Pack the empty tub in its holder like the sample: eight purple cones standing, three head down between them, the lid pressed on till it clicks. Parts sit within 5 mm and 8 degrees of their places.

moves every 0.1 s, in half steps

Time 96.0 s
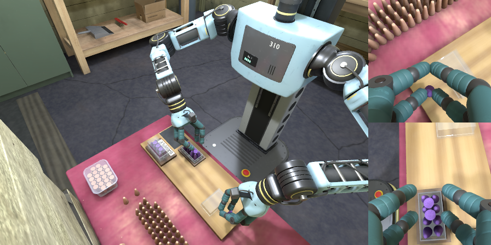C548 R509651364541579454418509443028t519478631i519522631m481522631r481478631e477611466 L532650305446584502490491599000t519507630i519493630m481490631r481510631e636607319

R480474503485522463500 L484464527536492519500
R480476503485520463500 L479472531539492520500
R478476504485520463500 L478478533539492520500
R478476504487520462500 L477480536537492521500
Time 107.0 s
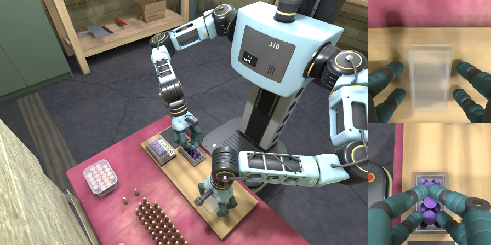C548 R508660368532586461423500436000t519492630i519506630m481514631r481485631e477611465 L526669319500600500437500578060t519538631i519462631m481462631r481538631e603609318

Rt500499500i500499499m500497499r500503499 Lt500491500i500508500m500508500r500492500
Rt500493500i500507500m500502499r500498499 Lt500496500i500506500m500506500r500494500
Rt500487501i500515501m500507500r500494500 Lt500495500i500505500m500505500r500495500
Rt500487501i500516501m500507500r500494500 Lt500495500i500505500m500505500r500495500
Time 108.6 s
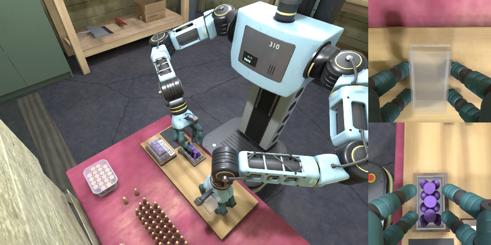C548 R508658368532586461423500436028t519478631i519522631m481522631r481478631e477610465 L526668319500600500437500578038t519527630i519473631m481473631r481527631e603609318

R477426531 L498448507500506500500
R455428560 L496436514500514500500
R440438583 L492442526500526500500
R431446594 L487458536500536500500e480480498
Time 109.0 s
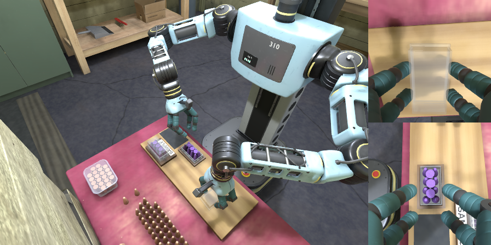C548 R503646375532586461423500436028t519478631i519522631m481522631r481478631e475605474 L526660320500600500441500581038t519527630i519473631m481473631r481527631e602606317

R428452597 L484478544500542500500
R428454597 L483490548500546500500
R428454597 L484498550500546500500
R430454595 L484500552502546499500
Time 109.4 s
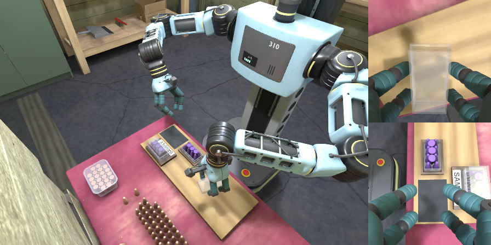C548 R490637392532586461423499436028t519478631i519522631m481522631r481478631e476600491 L523656328500600500464500593038t519527630i519473631m481473631r481527631e598604318

R440462583 L484500552502546499500
R454470563 L484500550500546500500
R473482537e508484523 L484500550500546500500
Re502490506 L484500550500544500500
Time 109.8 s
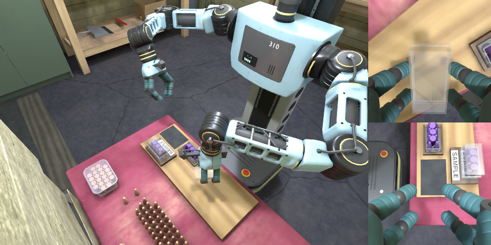C548 R480630406532586461423500436028t519478631i519522631m481522631r481478631e479596501 L519656338500600500496500600038t519527630i519473631m481473631r481527631e593605319

L483500548500544500500
L484500550501546502500
L484500550501546502500
L484500550502546499500
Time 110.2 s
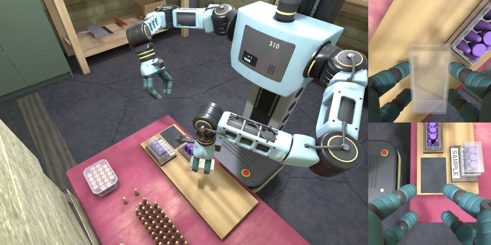C548 R479630407532586461423500436028t519478631i519522631m481522631r481478631e479595502 L516656347500600500524500597038t519527630i519473631m481473631r481527631e588605322

R503498501 L482500551502546499500
L482500551500544500500
L484500550501544502500
L484500550501544502500
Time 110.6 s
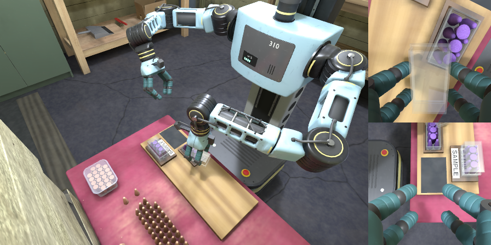C548 R479630407532586461423500436028t519478631i519522631m481522631r481478631e479595502 L513656356500600500550500587038t519527630i519473631m481473631r481527631e582605325

L484502550500546500500
L483502548500546500500e465494521
L487500541500538500500e472492516
L492498531500528500500
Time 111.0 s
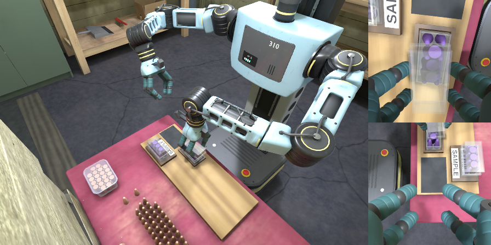C548 R479630407532586461423500436028t519478631i519522631m481522631r481478631e479595502 L510657364500600500570500571038t519527630i519473631m481473631r481527631e577605328

L496498518501516502500
hold
hold
hold
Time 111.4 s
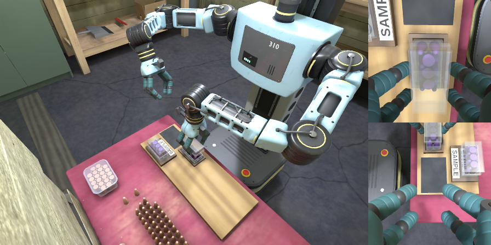C548 R479630407532586461423500436028t519478631i519522631m481522631r481478631e479595502 L509657367500600500577500564038t519527630i519473631m481473631r481527631e575604329

L502498499500500500500
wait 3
R504500499
hold
hold
R502498499
hold
L502502499
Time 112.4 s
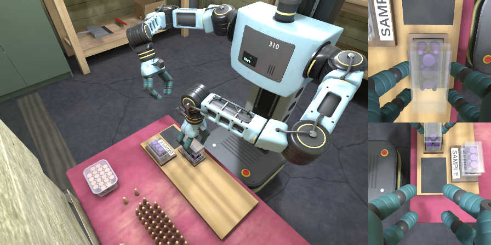C548 R479630407532586461423500436028t519478631i519522631m481522631r481478631e479595501 L509657367500600500577500564038t519527630i519473631m481473631r481527631e575604329

L500506500
L500512500
L500518500
L501522497
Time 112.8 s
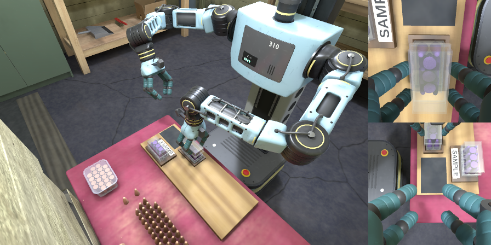C548 R479630407532586461423500436028t519478631i519522631m481522631r481478631e479595501 L508659367500600500577500564038t519527630i519473631m481473631r481527631e575605329

L501520497
L501516497
L501512497
L502510499
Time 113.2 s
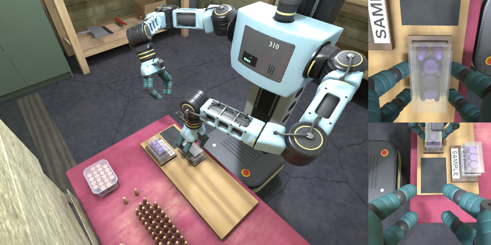C548 R479630407532586461423500436028t519478631i519522631m481522631r481478631e479595501 L508662367500600500577500564039t519528631i519473631m481473631r481528631e575607330

L502508499
L502508499
hold
hold
L503494501
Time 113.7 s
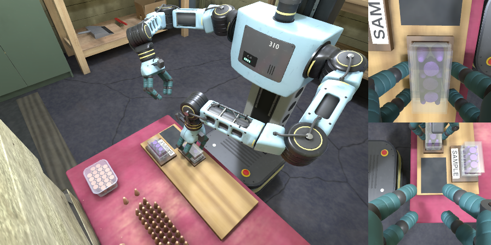C548 R479630407532586461423500436028t519478631i519522631m481522631r481478631e479595501 L508663367500600500577500564039t519528631i519473631m481473631r481528631e576607330

L503488501
L502476499
L502468499
L502468499
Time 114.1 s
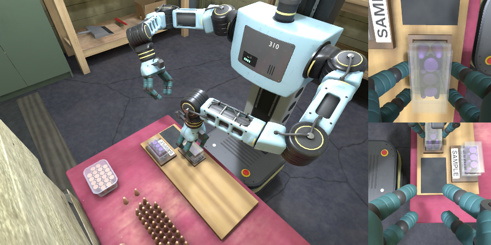C548 R479630407532586461423500436028t519478631i519522631m481522631r481478631e479595501 L508661367500600500577500564039t519528631i519473631m481473631r481528631e575606330

L503476501
L502486499
hold
hold
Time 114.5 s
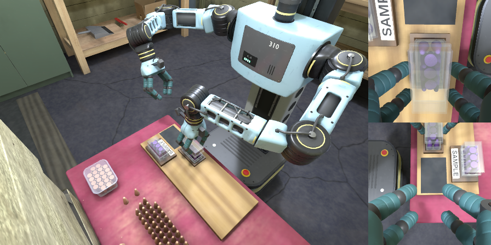C548 R479630407532586461423500436028t519478631i519522631m481522631r481478631e479595501 L508657367500600500577500564039t519528631i519473631m481473631r481528631e575605329

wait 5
L502502499
L502508499
L504516499
L504522501
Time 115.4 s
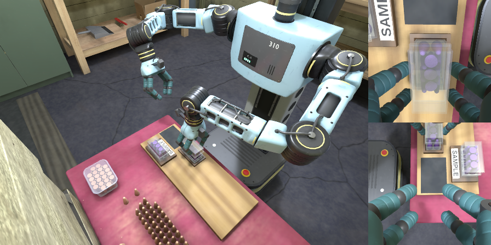C548 R479630407532586461423500436028t519478631i519522631m481522631r481478631e479595501 L508658367500600500577500564039t519528631i519473631m481473631r481528631e575606329

L503520501
L503516501
L502512499
L502510499
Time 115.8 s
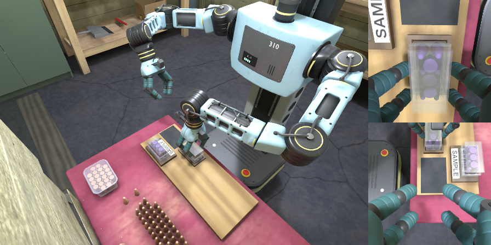C548 R479630407532586461423500436028t519478631i519522631m481522631r481478631e479595501 L509662367500600500577500564039t519528631i519473631m481473631r481528631e576607330

L502508499
L502508499
hold
hold
